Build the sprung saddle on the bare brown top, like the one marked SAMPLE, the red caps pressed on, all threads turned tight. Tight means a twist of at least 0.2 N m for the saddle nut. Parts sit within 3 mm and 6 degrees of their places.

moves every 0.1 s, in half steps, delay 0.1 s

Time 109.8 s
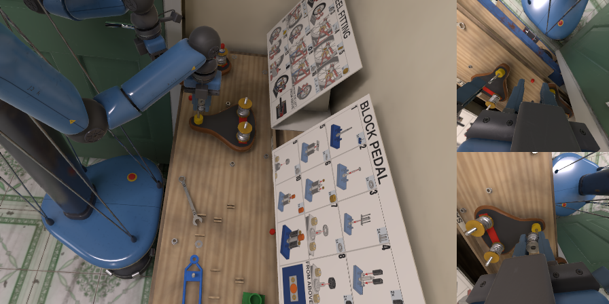C559 R502682397500600499400500504024e440643350 L471676423518598493454514588035e388641452

R491504522
R496504510
R498506502
R500510500
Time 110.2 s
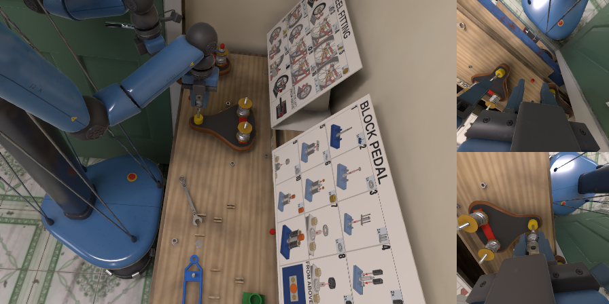C559 R500683401500600499400500503024e440643351 L471676423518598493454514588035e388641452

R500512500
R500510500
hold
hold
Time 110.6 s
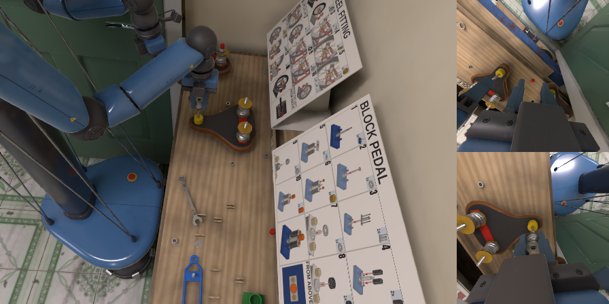C559 R500686401500600499400500503024e440643351 L471676422518598493454514588035e388641452

hold
R500528498
R500554498
R498558500
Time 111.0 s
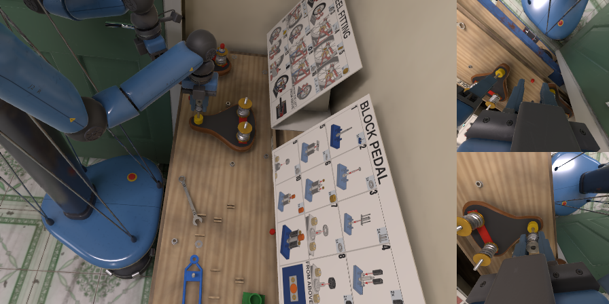C559 R500692401500600499400500503024e439643351 L471676423518598493454514588035e388641452

R500546500
R500526500
hold
hold
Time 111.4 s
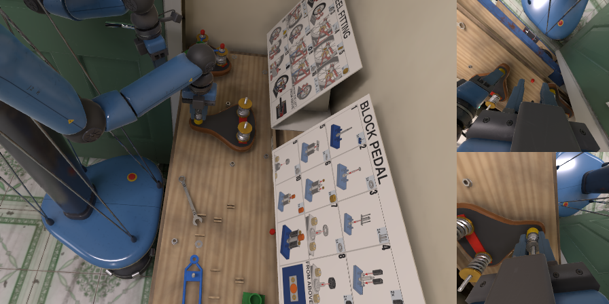C559 R500698401500600499400500503024e438643350 L471676423518598493454514588035e388641452

R500500500500500500510
R500500500500500500508
hold
hold
hold
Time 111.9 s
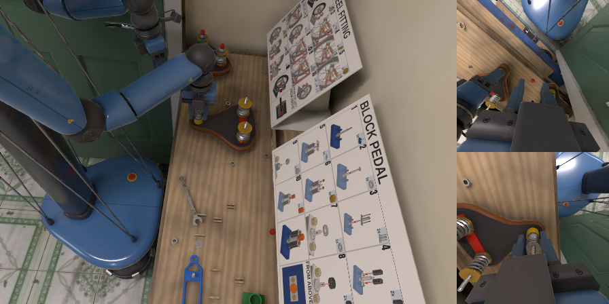C559 R500698401500600499400500503032e438643350 L471676423518598493454514588035e388641452

hold
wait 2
R500468500 L521496523498482500495
R500438496 L544492547496462502500
R501426476 L554492556494442504500
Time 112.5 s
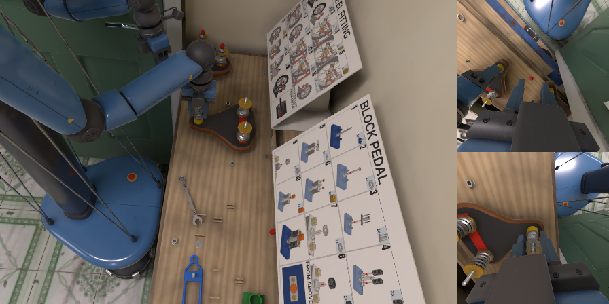C559 R500691400500600500400500503032e439643350 L475675427518598494442515580035e391642447

R502434446 L558494560494428504500
R503466410 L554494558494422504500
R502500382500500502523 L548494552494420502500
R502516370 L544496547494420500500
